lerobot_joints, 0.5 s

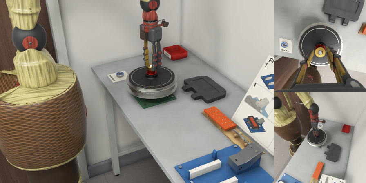R joints -5 7 33 102 1 38 158, 519 43 169, -1 1 -100, 45 -89 -1, 50. Torso joints 269. Base. Camera 192 -1284 874, 16 83 -53, 97 -22 -5
{"j1.pos": -4.8, "j2.pos": 6.6, "j3.pos": 33.2, "j4.pos": 102.2, "j5.pos": 0.6, "j6.pos": 38.4, "j7.pos": 157.7, "grip.pos": 38, "t1.pos": 269.1, "forward.pos": 0.0, "left.pos": 0.0, "turn_left.pos": 0.0}

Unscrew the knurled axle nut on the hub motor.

{"j1.pos": -4.8, "j2.pos": 6.6, "j3.pos": 33.2, "j4.pos": 102.2, "j5.pos": 0.3, "j6.pos": 38.2, "j7.pos": 162.7, "grip.pos": 8, "t1.pos": 269.1, "forward.pos": 0.1, "left.pos": 0.2, "turn_left.pos": 0.0}
